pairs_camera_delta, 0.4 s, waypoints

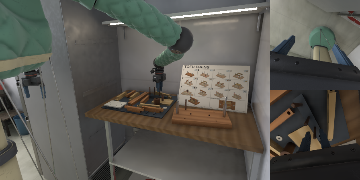R 189 -2 1320, 5 96 28, 69 -24 69, 26. L -605 38 1043, 5 96 28, 96 3 -27, 110. Base. Camera 1265, -5 -96 -28

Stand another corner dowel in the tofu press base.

R: grip=-26 | L: position x=+0 y=+0 z=+0 rotation rx=+0.1 ry=+0.0 rz=+0.0 | base forward=+0 left=+1 turn_left=+0.0
